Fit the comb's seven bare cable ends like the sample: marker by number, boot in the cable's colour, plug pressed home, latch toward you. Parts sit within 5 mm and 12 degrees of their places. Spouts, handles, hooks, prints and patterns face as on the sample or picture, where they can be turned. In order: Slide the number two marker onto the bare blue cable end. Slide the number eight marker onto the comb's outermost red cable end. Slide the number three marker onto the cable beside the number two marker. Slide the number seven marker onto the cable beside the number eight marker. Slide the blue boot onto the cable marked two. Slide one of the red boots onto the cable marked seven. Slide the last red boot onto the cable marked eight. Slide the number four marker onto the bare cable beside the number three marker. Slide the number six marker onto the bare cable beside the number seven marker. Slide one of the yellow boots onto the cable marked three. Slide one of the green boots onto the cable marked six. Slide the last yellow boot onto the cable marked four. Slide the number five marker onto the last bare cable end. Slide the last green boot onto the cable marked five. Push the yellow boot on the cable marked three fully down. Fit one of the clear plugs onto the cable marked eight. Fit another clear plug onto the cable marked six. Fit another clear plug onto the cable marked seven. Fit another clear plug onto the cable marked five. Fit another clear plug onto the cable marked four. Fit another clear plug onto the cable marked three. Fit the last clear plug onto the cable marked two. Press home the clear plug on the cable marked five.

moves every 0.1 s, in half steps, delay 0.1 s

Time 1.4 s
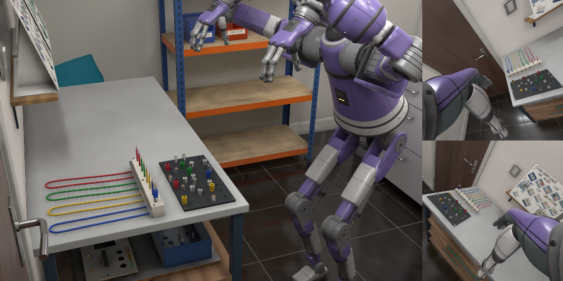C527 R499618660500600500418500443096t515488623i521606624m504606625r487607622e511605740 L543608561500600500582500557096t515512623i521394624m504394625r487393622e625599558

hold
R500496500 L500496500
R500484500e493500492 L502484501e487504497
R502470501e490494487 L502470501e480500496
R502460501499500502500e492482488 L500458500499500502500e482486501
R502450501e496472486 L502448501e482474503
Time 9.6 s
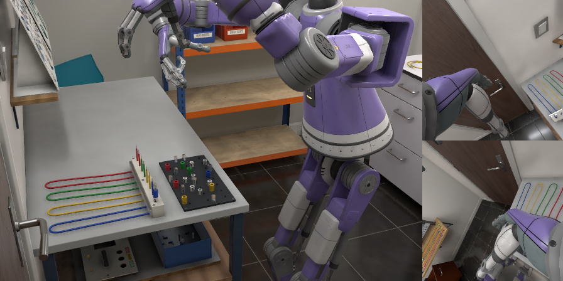C527 R489606568587533464451561437096t515488623i524605624m506606625r490540566e487595669 L471571492500600500594500535096t515512623i521394624m504394625r487393622e543574479

R500502462480532401500e517550508
R473502463485540398500e517548508
R442498466491546393500e516544505
R410488468495548388500e513536500
R386488475497548387500e508526496
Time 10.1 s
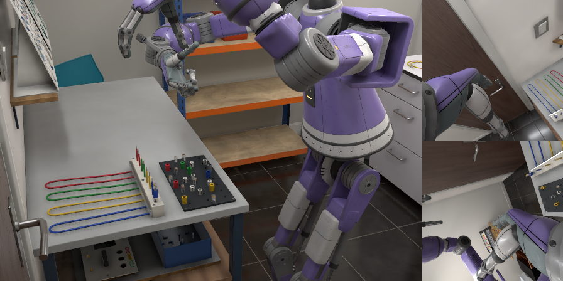C527 R484602557560449438497576435096t515488623i524605624m506606625r490540566e491608670 L471571492500600500594500535096t515512623i521394624m504394625r487393622e543574479

R372510484498548378500e507526495
R370538495501544375500e507524495
R377570506499542373500e507524495
R396598514501538375500
R417628520502536370500
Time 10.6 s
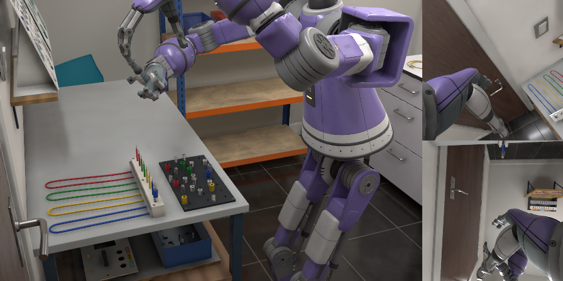C527 R451606552467435431541556428096t515488623i524605624m506606625r490540566e493615669 L471571492500600500594500535096t515512623i521394624m504394625r487393622e543574479

R447638524502534373500
R473644527504532377500
R484628533511532388500e501506496
R486586540519530413500e495496496
R494554542524522429500e491484498
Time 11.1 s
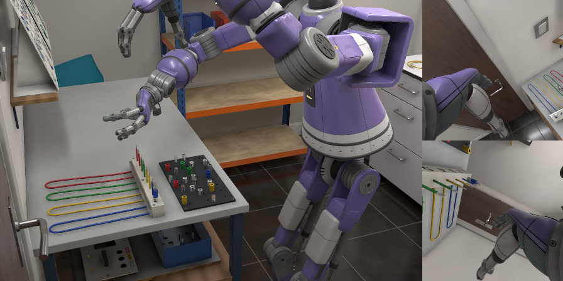C527 R431649561415528456545497411096t515488623i524605624m506606625r490540566e494620667 L471571492500600500594500535096t515512623i521394624m504394625r487393622e543574479

R503534544526518439500e488480498
R517522539524512442500e488480498
R529514537521508445500e488480498
R538504533520504449500e491480498
R543498532519502451500e491482498
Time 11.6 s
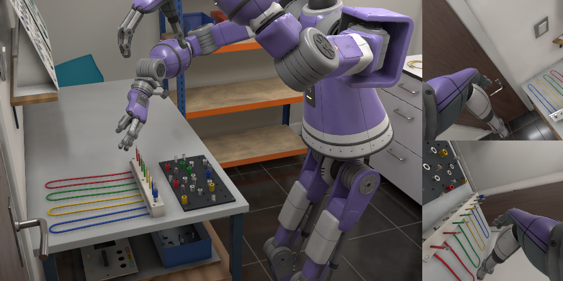C527 R435660573442579480529497404096t515488623i524605624m506606625r490540566e492615667 L471571492500600500594500535096t515512623i521394624m504394625r487393622e543574479

R546490529515498456500e491484498
R545486526514496460500e494486498
R542480524513496464500
R539480521511496468500
R536482519510494472500
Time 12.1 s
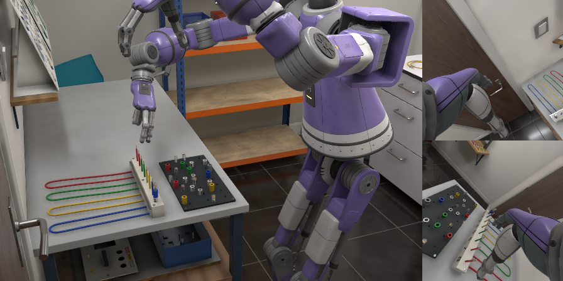C527 R449658581478597493530500404096t515488623i524605624m506606625r490540566e490611667 L471571492500600500594500535096t515512623i521394624m504394625r487393622e543574479

R530480517508494478500
R526482513507496482500
R518486509506496487500
R512490507502496491500
R505496504501498496500
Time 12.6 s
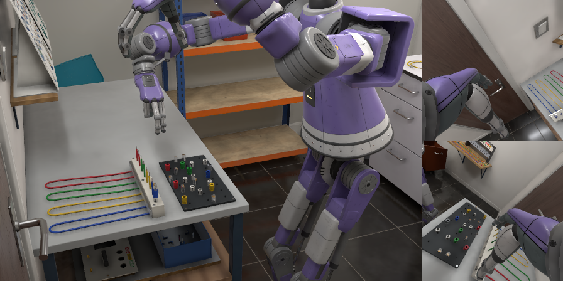C527 R457653586498600500534500406096t515488623i524605624m506606625r490540566e489609667 L471571492500600500594500535096t515512623i521394624m504394625r487393622e543574479

R502500501
hold
R500500500
hold
R502504501497506500500t500504501i500493501m500496500
R506514505490524502500t500509501i500488501m500491500
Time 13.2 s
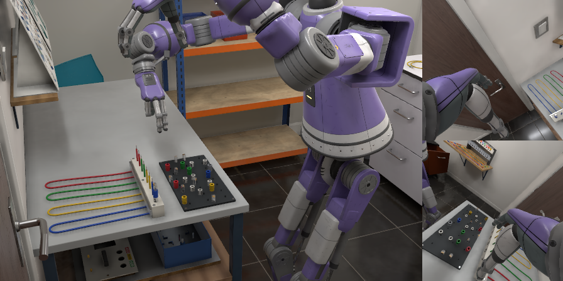C527 R458653586500600500535500406096t515488623i524605624m506606625r490540566e489608667 L471571492500600500594500535096t515512623i521394624m504394625r487393622e543574479

R512522507485542506500t500511501i500486501m500488500
R517528508481554508500t500513500i500488500m500488500
R517528508480558509500t500512500i500489500m500488500
R517530508480558512500t500513500i500489500m500488500
R519528505483554515500t500514500i500489500m500488500
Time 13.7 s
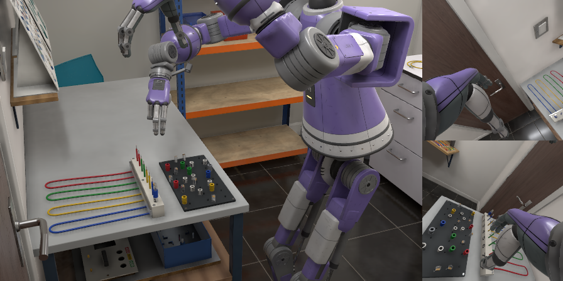C527 R461659588490599487491486401067t515505624i524585626m506589625r490540566e499610681 L471571492500600501594500535096t515512623i521394624m504394625r487393622e543574479

R520524504486548514500t500512500i500488500m500488500e543524530
R519524502486546514500t500510500i500495500m500488500e550552517
R515526504487548516500t500502500i500495500m500495500e555574506
R515526504491552518500t500502500m500496500e560588492
R515530504491556521500t500499500i500499500m500499500e567600477
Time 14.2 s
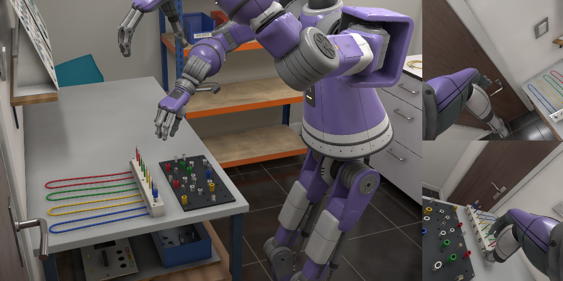C527 R465667589470594483452470418039t515519624i524573626m506573625r490540566e513619688 L471571492500600501594500535096t515512623i521394624m504394625r487393622e543574479

R513524503492554522500t500509499i499495499m500494499r500500499
R513526503496548517500t500502500i500499500m500499500r500499500
R506514502500528510500t500507499i500496499m500497499r500500499
Rt500498500i500502500m500502500r500500501
R499504502502502501500i500502500
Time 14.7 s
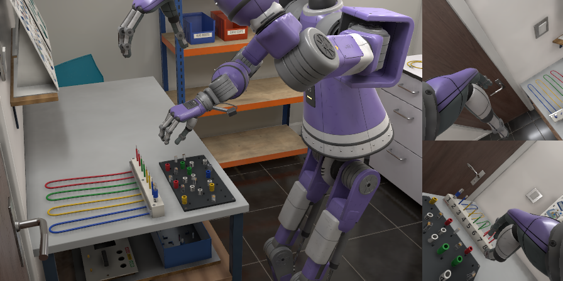C527 R468671590453588493431458441031t515524624i524569625m506570625r490540566e528641681 L471571492500600501594500535096t515512623i521394624m504394625r487393622e543574479

hold
hold
R506500479495508493500t500502500i500497500m500497500
R511500458491516485500t500504500i500496500m500496500
R518500433483526476500i500496500m500496500
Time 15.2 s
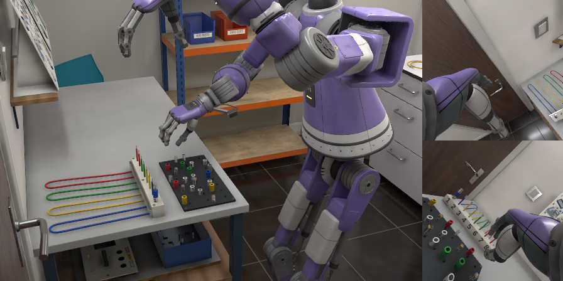C527 R469672587455589493427459446032t515523624i524570625m506570625r490540566e529644678 L471571492500600500594500535096t515512623i521394624m504394625r487393622e543574479

R526502413477536471500t500503500i500496500m500496500
R534502401471540469500t500503500i500496500m500496500e519568359
R535500400467540471500i500496500m500496500e525550361
R532500403466540475500t500503500i500497500e532534374
R531502407465538480500t500503500e517516396
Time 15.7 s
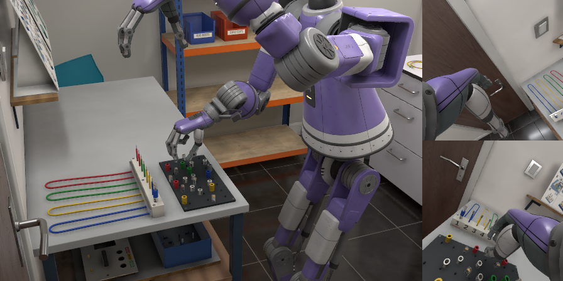C527 R477672565475595483406472479022t515528624i524564625m506564625r490540567e533660646 L471571492500600500594500535096t515512623i521394624m504394625r487393622e543574479

R526502426471530485500t500499500e498504432
R518502453479522491500t500508498i499495499m500496499r500500498e493498461
R510502475t500501500i501500500m500499500r500500499e495498481
Rt500506499i500498499m500498499
R500500500500500500500t501513496i499494498m500494498r500500498
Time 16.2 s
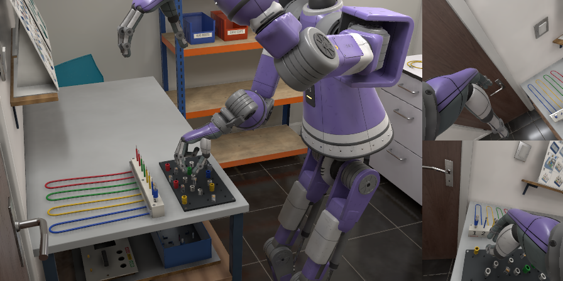C527 R483673547481593468402482508012t515533623i523560625m506561624r490540565e535662629 L471571492500600500594500535096t515512623i521394624m504394625r487393622e543574479

Rt500499500i499500500m500500501r500500501
R499500504500498500500t500504499i500498500m500498500r500500499
R501502518504484498500t499491503i501505502m500505502r500500502
R504506534508468496500i501504501r500500501
R507506549511452496500
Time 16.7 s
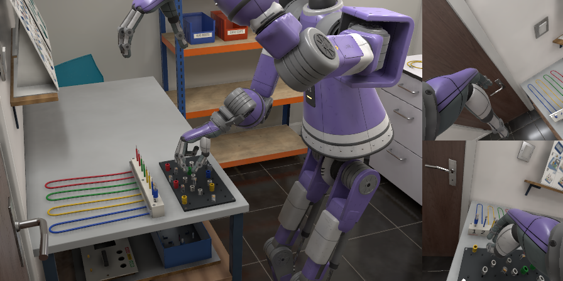C527 R484673550484593468401483500010t515535623i523560625m506560625r490540565e534662632 L471571492500600501594500535096t515512623i521394624m504394625r487393622e543574479

R509508562514442496500e455466613
R508508566517438495500
R510506564515440497500
R511506563516438500500
R511508563517438501500
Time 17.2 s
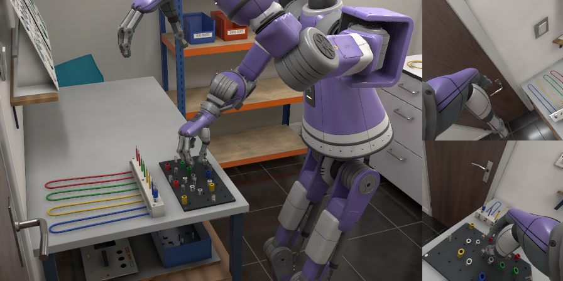C527 R487675567501598478416489447016t515531624i524562625m506562625r490540566e523652660 L471571492500600500594500535096t515512623i521394624m504394625r487393622e543574479

R510508564516438503500
R512508564515438504500
R514508565515438507500
R512510564514440509500
R510508552509448508500
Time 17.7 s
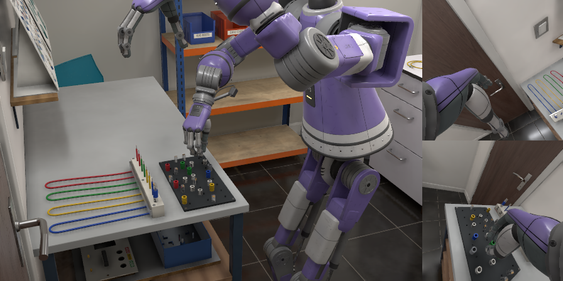C527 R490677585504600495459497409016t515531624i524562625m506562625r490540566e515632681 L471571492500600500594500535096t515512623i521394624m504394625r487393622e543574479

R507506539507460508500
R504504524505478504500
hold
hold
R500500500500500500500
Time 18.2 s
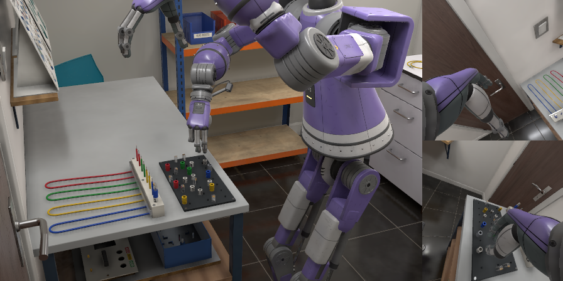C527 R491679593500600500483500401016t515531624i524562625m506562625r490540566e514622687 L471571492500600500594500535096t515512623i521394624m504394625r487393622e543574479

hold
R500502500
R503516503
R505532507
R507544508500498500500
R507548508
R503542505
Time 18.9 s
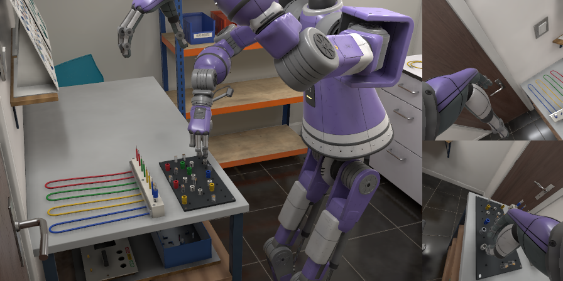C527 R492684594500600500484500401016t515531624i524562625m506562625r490540566e515623688 L471571492500600500594500535096t515512623i521394624m504394625r487393622e543574479

R502528501
R500512500
hold
hold
Rt500503500i500497500m500497500
Rt500505500i500495500m500495500
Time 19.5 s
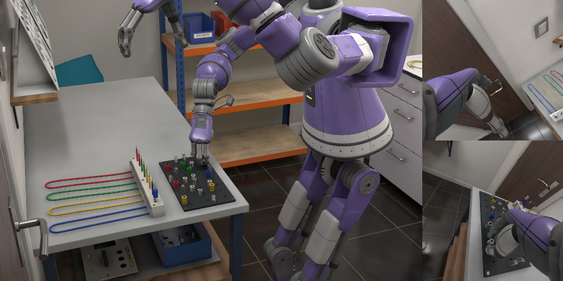C527 R492691594500600500484500401016t515531624i524562625m506562625r490540566e517626687 L471571492500600500594500535096t515512623i521394624m504394625r487393622e543574479

Rt500505500i500495500m500495500
Rt500505500i500495500m500495500
Rt500504500i500495500m500495500
Rt500499500i500494500m500494500
Rt500503499i499498499m500498499
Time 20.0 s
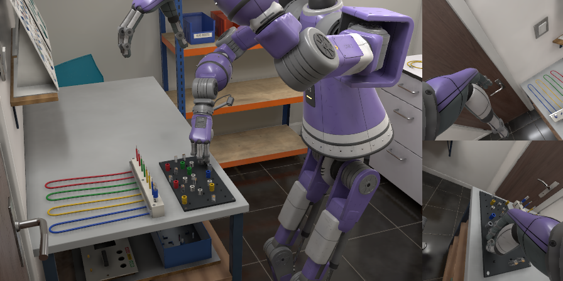C527 R492691594500600500484500401005t515536625i524556626m506556626r490540566e517625687 L471571492500600500594500535096t515512623i521394624m504394625r487393622e543574479

R500502500t501508497i499498498m500498498r500500498
R500498500t501512496r500500497
R500482500i499498499m500497498
R497464497500502500500t500509498i499496499m500496498r500500497
R488444483500508500500t500507498i499495499m500495498r500500497
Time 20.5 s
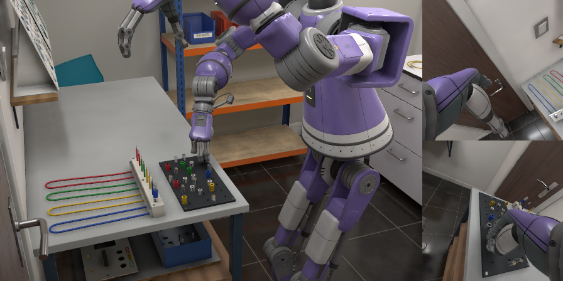C527 R492688594500600500484500401003t515538624i524557625m506556626r490540563e516625687 L471571492500600500594500535096t515512623i521394624m504394625r487393622e543574479

R476432463500514500500i499494498
R464446440500518500500r500500497
R452464423500520500500
R444474416500520500500t501509498i499496499r500501497
R443478415500520500500
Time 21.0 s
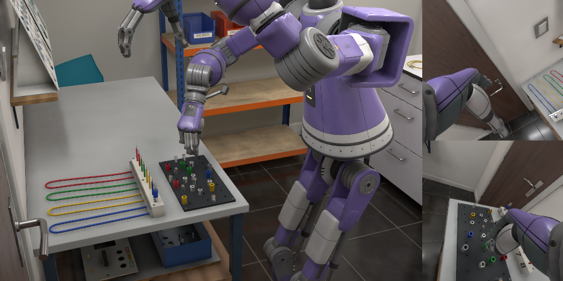C527 R483675580500600500469500405003t515537624i524555625m506555625r490540559e509630677 L471571492500600500594500535096t515512623i521394624m504394625r487393622e543574479

R444478414500520500500e456526405
R447480416499520502500r500501498e460514406
R447480416499520502500
R445482415499520502500
R447490416502520501500
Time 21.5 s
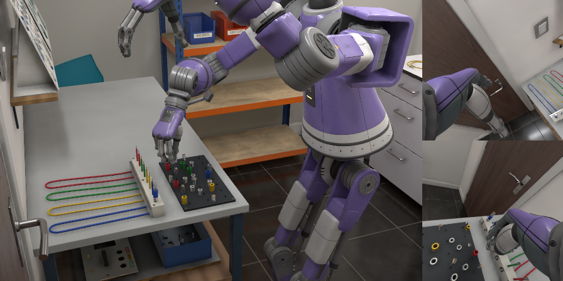C527 R468669556501600500452500413003t515537625i524556626m506555626r490542556e499637651 L471571492500600500594500535096t515512623i521394624m504394625r487393622e543574479

R449498420502520501500
R459500436499514502500
R474502459499508502500
R485502480
hold
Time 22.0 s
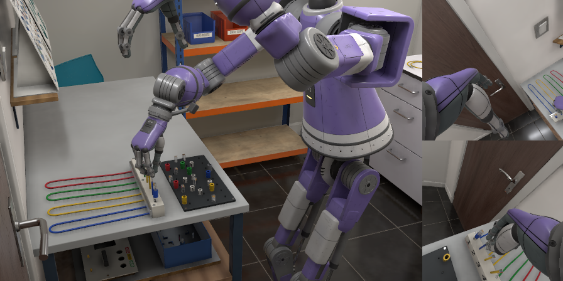C527 R458668539501600500440501420003t515537625i524556626m506555626r490542556e494636629 L471571492500600500594500535096t515512623i521394624m504394625r487393622e543574479

R500500500499500502500
hold
Rt501510496i499495498m499495497r500501500
R502504501t501512496i498494498m499494497
R502508501
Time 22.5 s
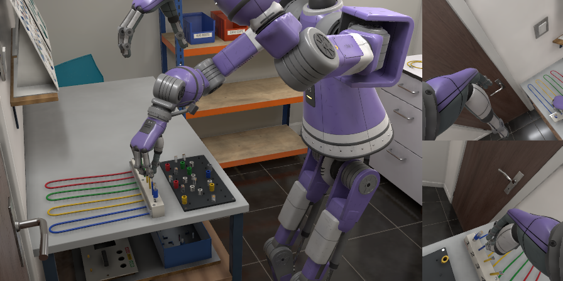C527 R458669539500600500440500420003t515538624i524556626m506555625r490543556e494636628 L471571492500600500594500535096t515512623i521394624m504394625r487393622e543574479

R502510501
R500512500i499493497
R500512500
R500512500
R500510500t500509497i498495498m500496498
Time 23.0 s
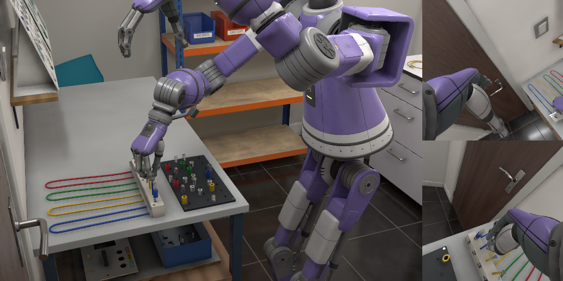C527 R458671539500600500440500420002t515538624i524555625m506555625r490543556e495637629 L471571492500600500594500535096t515512623i521394624m504394625r487393622e543574479

Rt500511496m500495498
R500504500
hold
R500506500
R500518500500502500500
